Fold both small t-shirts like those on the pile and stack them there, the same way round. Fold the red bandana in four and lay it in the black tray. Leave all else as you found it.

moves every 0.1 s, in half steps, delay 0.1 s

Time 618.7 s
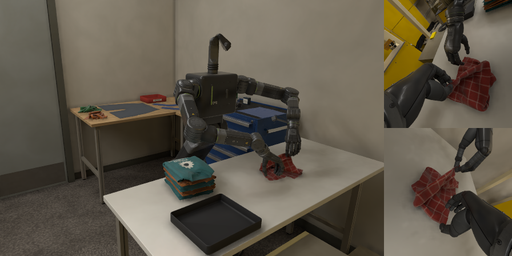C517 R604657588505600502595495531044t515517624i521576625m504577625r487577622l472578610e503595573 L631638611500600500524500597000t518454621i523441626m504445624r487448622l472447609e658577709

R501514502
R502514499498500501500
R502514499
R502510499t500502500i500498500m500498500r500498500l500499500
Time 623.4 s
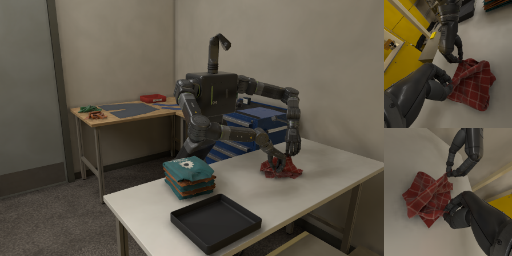C517 R608650589503600501597496522000t517546622i521558626m504554625r487551621l472553610e507591573 L631638611500600500524500597000t518454621i523441626m504445624r487448622l472447609e658576709

R496484500
hold
R498498501
hold
hold
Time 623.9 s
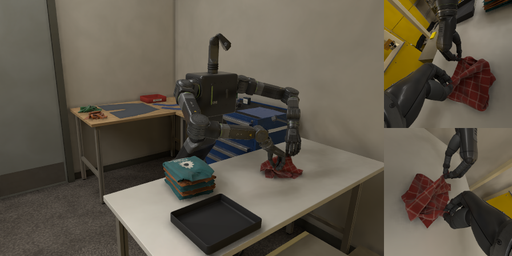C517 R608648589503600501598497521000t517546622i521558626m504554625r487551621l472553610e506590572 L631638611500600500524500597000t518454621i523441626m504445624r487448622l472447609e658576709

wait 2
R495488499499504498500 L499492498500496500500
R492478498499508498500 L499486498500494500500
R488470495500512500500 L501480497500492500500
R487470494500512500500 L501480497502490499500
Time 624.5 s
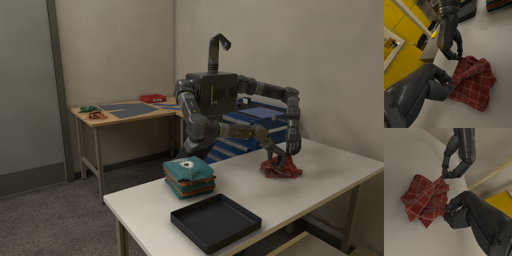C517 R607645588504600501599496516000t517546622i521558626m504554625r487551621l472553610e504589571 L631637611500600500521500598000t518454621i523441626m504445624r487448622l472447609e658576709

R486468492500512500500 L501478495499488498500
R486466492500514500500 L500476493499488498500
R486464492500514500500 L501474495500490500500
R485462490500516500500 L501472495500488500500
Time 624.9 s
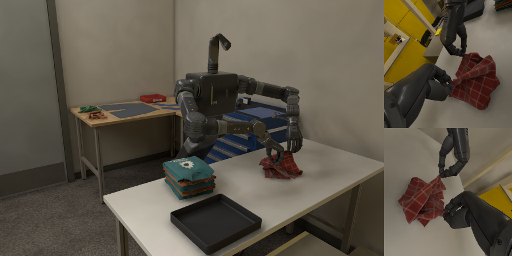C517 R604639586504600500600496507000t517546622i521558626m504554625r487551621l472553610e502586570 L632632610500600500513500599000t518454621i523441626m504445624r487448622l472447609e659575708

R485462490500516500500 L501472495500488500500
R486462487500516500500 L502472492500486500500
R486460487500518500500 L504470491500486500500
R486458487500518500500 L504468491500486500500
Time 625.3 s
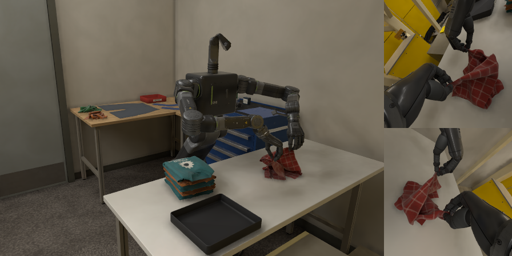C517 R602631584504600500600496496000t517546622i521558626m504554625r487551621l472553610e499584568 L633627608500600500504500600000t518454621i523441626m504445624r487448622l472447609e659573707

R482458485498518501500e491476492 L502466492500486500500
R484458484500518500500e491474492 L502466492502486499500
R484458484500520500500 L503464489499486498500
R485460481501520502500 L506464490499486498500
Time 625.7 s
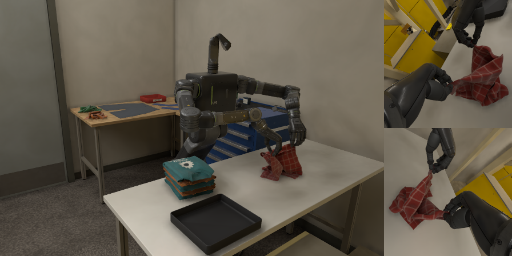C517 R599623581504600499598496483000t517546622i521558626m504554625r487551621l472553610e497579567 L634621606500600500495500600000t518454621i523441626m504446624r487448622l472447609e659571705

R484460479501520502500 L506462490500484500500
R485460478501520502500 L506462490500484500500
R487458477500520500500 L505462488500484500500e501480481
R486458476500520500500 L506460487500484500500
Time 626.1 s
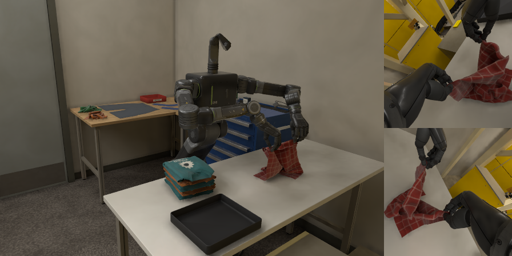C517 R597616576503600500595497469000t517546622i521558626m504554625r487551621l472553610e495576566 L636614604500600500484500599000t518454621i523441626m504446624r487448622l472447609e659569703

R485460474500520500500 L506460487500484500500
R486460471499520503500 L506460487500484500500
R486460471499520503500 L506460487499484498500
R488458470500520500500 L508460486500484500500
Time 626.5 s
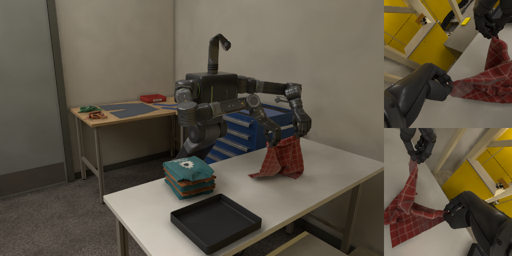C517 R594608570502600499590498456000t517546622i521558626m504554625r487551621l472553610e495572565 L637606601500600500473500596000t518454621i523441626m504446624r487448622l472447609e659565699

R487460473500520500500 L508460486502484499500
R488460470500520500500 L507460484502484499500
R488460470500520500500 L507462484499486498500
R487460469501520502500 L507462484500488500500
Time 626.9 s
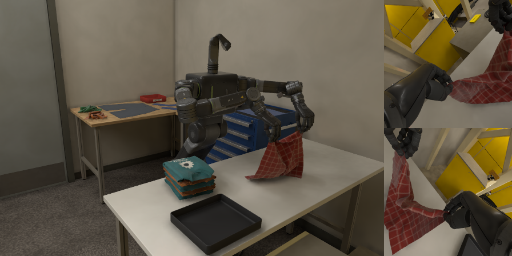C517 R592601564502600499583498444000t517546622i521558626m504554625r487551621l472553610e494568564 L640599598500600500463500593000t518454621i523441626m504446624r487448622l472447609e658562694

R489460469501518502500e503470498 L508462486500488500500
R489462469500518500500 L509462483500486500500
R489462469500518500500 L509464483499486498500
R489464469500516500500 L509466483499488498500
